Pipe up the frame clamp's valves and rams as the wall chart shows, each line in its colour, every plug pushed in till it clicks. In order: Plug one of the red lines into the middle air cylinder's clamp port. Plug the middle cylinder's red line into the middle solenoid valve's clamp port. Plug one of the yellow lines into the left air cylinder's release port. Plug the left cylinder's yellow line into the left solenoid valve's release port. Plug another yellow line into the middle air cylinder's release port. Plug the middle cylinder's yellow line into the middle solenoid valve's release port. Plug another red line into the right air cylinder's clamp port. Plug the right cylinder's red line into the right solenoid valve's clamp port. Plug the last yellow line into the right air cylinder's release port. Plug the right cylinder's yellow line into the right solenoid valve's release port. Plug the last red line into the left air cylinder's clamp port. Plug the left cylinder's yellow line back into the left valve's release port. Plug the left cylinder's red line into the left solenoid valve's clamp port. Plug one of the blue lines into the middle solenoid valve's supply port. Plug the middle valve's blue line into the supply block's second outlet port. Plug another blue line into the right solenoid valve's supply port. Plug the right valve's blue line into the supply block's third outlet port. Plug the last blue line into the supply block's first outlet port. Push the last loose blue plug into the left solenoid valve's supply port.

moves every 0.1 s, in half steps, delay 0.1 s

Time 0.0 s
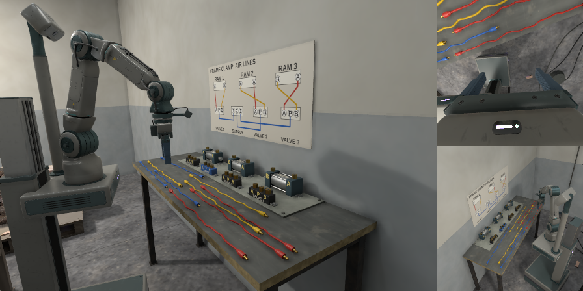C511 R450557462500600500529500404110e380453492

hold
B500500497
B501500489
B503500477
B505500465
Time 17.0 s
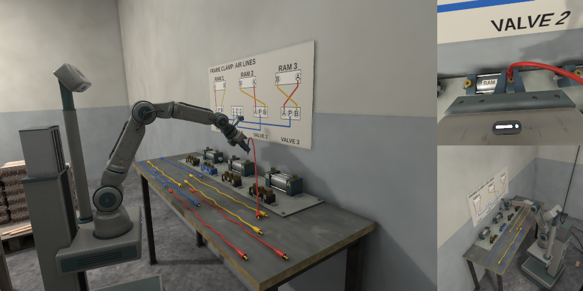C511 R533576568559573535550500414013e418517513

R497524499
R501518502
R504514502
R503510501
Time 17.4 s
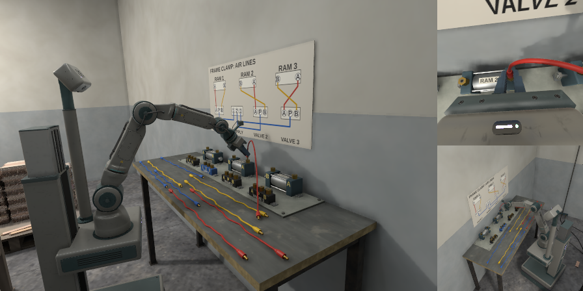C511 R532581568559573535550500414013e419517513

R500508500
hold
hold
hold
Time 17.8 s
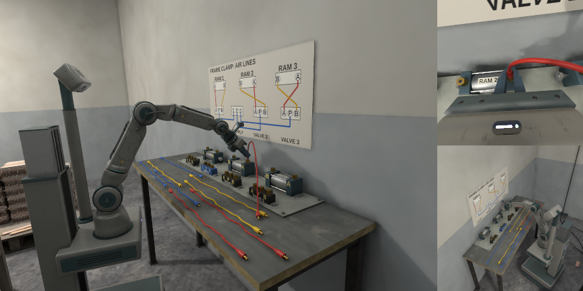C511 R532583568559572535550500414013e419517513

R500512500
R500520500
R500524500
R500524500
R500526500
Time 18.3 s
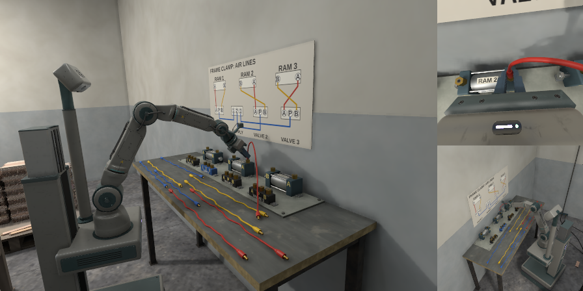C511 R532584568560572535550500414013e420517513

hold
R500512500
R500504500
R500498500
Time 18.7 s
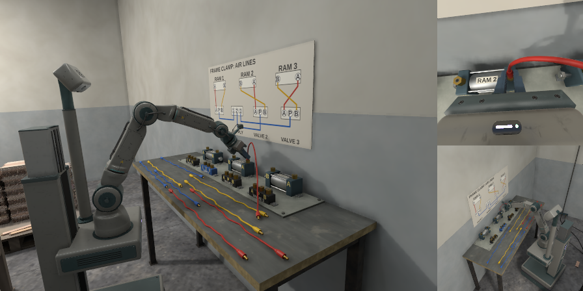C511 R532585568560572535550500414013e420517513

R500494500
hold
hold
R500500500
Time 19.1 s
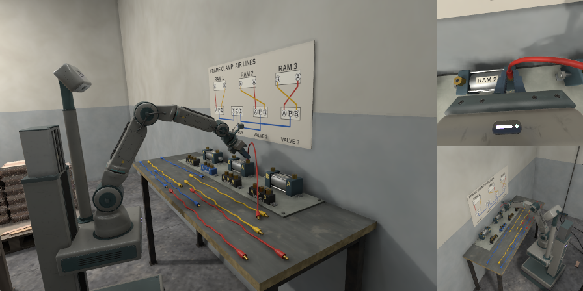C511 R532585568559573535550500414013e420518513

hold
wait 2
R500500500500500500510
hold
hold
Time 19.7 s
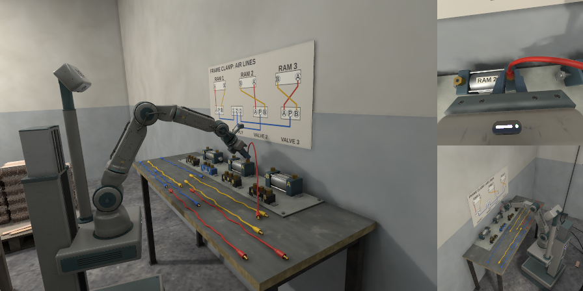C511 R532585568559573535550500414024e420518513

hold
R490494495
R468480482
R444462467
